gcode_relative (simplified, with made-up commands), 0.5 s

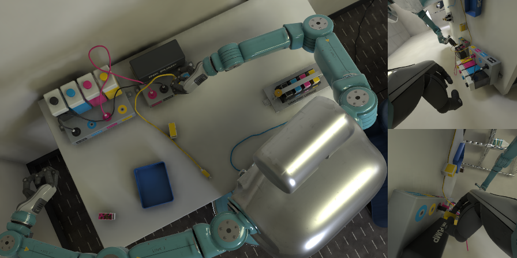R 548 35 95, 77 37 -52, -42 91 2, 2, tips 18 34 106, 18 57 108, 6 45 63. L 567 534 223, 88 -27 -40, 26 96 -9, 11, tips 18 -29 106, 17 -65 108, 7 -44 74. Base. Camera 184 260 1407, 14 -12 -98, -67 -74 0

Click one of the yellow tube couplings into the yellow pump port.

T1 G91 G1 X0.8 Y-0.5 Z-11.6 A0.0 B0.0 C0.0 S0.0
